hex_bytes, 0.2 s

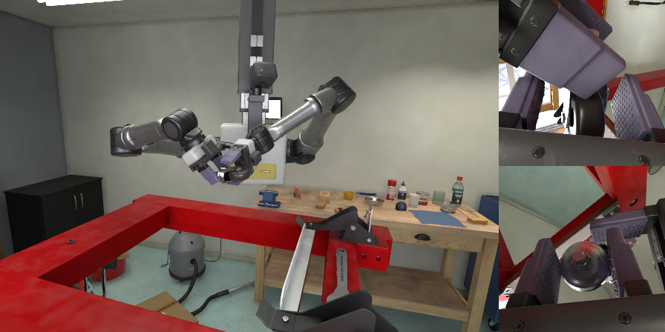R -80 179 763, 61 79 4, 49 -42 77, 44. L -47 169 763, -49 42 -77, 23 91 36, 62. Base. Camera 1607, 1 20 98, 100 -3 0

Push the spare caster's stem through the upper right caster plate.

800800800800800800A397FA80388B800800800572800800800
